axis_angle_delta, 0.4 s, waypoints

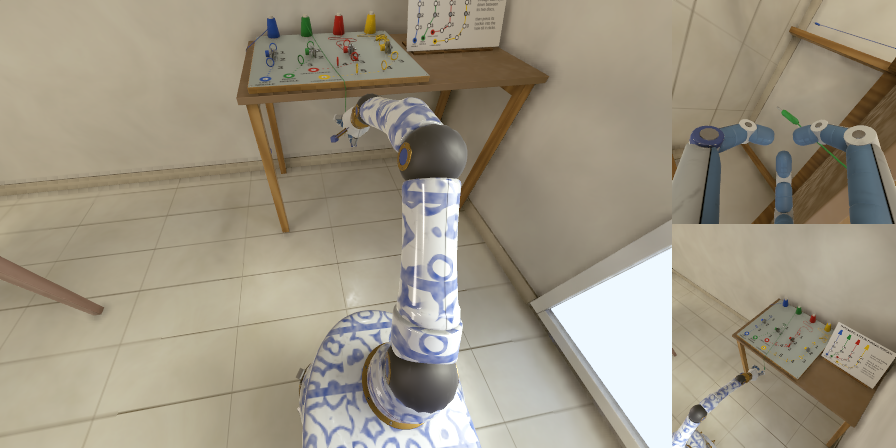R 810 4 653, 77 7 -64, 64 4 77, 24, tips 0 -20 132, 17 10 132, -18 10 133. Base. Head -6 51. Camera 15 142 1116, 62 -7 -78, -11 -99 0

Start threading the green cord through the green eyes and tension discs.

position: 0.2 3.3 -3.6; rotation: 0.55 -0.68 -0.48 0.1; gripper: 2.4; thumb: 0.0 -0.1 0.0; index: 0.0 0.0 0.0; middle: 0.0 0.1 -0.1
base: 0.0 0.0 0.0
head: 0.1 0.0
